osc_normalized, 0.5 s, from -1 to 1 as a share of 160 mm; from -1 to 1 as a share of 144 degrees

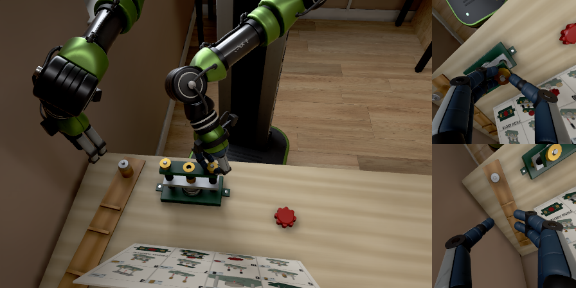R 581 -220 986, 0 0 -100, 26 97 0, 33, tips 0 -25 145, 12 24 147, -12 25 147. L 484 42 892, 0 0 -100, 49 87 0, 16, tips 0 17 145, 12 -18 146, -12 -16 146. Base. Camera 869 190 1542, -56 -20 -80, -31 95 -2

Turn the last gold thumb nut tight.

[-0.002, 0.000, -0.004, 0.001, 0.000, 0.002, 0.37, 0.000, -0.026, 0.000, 0.000, 0.023, 0.001, 0.000, 0.019, 0.003, 0.001, 0.000, -0.004, 0.001, 0.003, 0.028, 0.97, 0.000, 0.118, 0.065, 0.000, -0.091, 0.041, 0.000, -0.097, 0.047, 0.000, 0.000, 0.000]
